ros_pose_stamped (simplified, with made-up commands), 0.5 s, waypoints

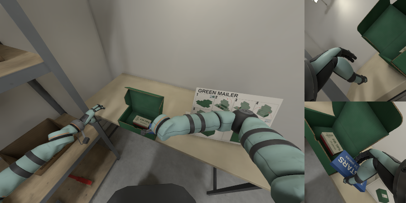R 417 -58 121, 0 0 -100, 99 -15 0, 50, tips 13 5 105, 18 67 106, 3 68 105. L 514 274 141, 64 -30 -71, -64 30 -70, 60, tips 13 -3 104, 18 -76 105, 3 -76 106. Base. Head -3 39. Camera 132 -3 613, 71 -4 -71, -5 -100 1
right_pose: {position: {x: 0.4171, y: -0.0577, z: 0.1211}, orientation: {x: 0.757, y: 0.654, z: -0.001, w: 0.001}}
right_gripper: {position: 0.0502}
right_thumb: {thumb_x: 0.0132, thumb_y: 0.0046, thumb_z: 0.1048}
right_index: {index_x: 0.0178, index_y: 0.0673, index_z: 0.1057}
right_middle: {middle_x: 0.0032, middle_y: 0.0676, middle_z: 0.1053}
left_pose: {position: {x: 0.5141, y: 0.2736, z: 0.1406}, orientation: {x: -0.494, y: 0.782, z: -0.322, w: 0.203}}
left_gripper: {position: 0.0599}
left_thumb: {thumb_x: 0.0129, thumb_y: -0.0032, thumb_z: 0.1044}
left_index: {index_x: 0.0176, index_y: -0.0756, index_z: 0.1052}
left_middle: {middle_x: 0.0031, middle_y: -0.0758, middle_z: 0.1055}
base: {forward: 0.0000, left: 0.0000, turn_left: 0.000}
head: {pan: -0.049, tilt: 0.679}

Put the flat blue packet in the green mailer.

right_pose: {position: {x: 0.4467, y: -0.0018, z: 0.1214}, orientation: {x: 0.844, y: 0.537, z: -0.002, w: 0.003}}
right_gripper: {position: 0.0354}
right_thumb: {thumb_x: 0.0137, thumb_y: 0.0153, thumb_z: 0.1047}
right_index: {index_x: 0.0176, index_y: 0.0603, index_z: 0.1051}
right_middle: {middle_x: 0.0033, middle_y: 0.0639, middle_z: 0.1048}
left_pose: {position: {x: 0.5142, y: 0.2737, z: 0.1407}, orientation: {x: -0.494, y: 0.782, z: -0.322, w: 0.203}}
left_gripper: {position: 0.0601}
left_thumb: {thumb_x: 0.0131, thumb_y: -0.0030, thumb_z: 0.1044}
left_index: {index_x: 0.0175, index_y: -0.0758, index_z: 0.1053}
left_middle: {middle_x: 0.0032, middle_y: -0.0759, middle_z: 0.1055}
